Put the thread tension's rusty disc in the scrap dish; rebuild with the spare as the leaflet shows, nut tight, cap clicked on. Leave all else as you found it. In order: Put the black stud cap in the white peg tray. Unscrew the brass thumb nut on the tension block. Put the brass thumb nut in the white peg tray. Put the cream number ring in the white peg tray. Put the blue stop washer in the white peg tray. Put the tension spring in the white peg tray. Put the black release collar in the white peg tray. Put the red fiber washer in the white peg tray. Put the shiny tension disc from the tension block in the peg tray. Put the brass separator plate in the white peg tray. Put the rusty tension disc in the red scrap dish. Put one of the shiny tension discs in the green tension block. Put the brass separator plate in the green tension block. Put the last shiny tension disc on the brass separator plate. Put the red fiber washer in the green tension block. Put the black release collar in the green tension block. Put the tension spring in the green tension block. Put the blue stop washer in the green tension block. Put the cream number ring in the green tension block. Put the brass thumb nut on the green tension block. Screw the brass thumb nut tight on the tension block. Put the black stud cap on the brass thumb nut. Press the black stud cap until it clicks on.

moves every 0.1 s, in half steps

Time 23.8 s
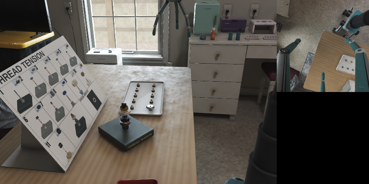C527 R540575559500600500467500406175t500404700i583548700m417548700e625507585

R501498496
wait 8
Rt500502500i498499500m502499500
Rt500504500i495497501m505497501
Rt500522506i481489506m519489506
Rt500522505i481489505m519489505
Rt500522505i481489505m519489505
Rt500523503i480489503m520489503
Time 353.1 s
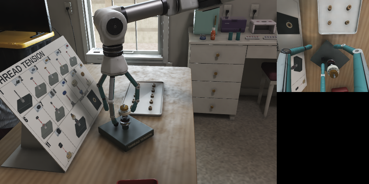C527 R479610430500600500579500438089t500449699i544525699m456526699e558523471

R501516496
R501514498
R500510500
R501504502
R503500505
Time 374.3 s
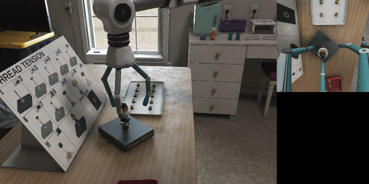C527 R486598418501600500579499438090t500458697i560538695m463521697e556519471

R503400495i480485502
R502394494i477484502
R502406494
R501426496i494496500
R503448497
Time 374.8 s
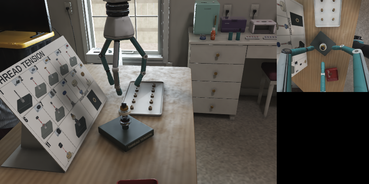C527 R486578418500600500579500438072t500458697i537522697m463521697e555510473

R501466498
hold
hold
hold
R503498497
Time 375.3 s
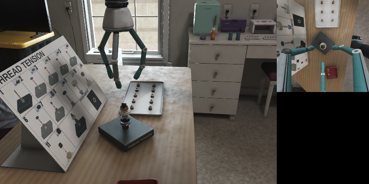C527 R485574418500600500579500438071t500458697i536521697m463521697e555508473

hold
hold
hold
hold
hold
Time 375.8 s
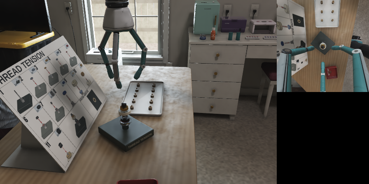C527 R486574418500600500579500438071t500458697i536521697m463521697e555508473

done
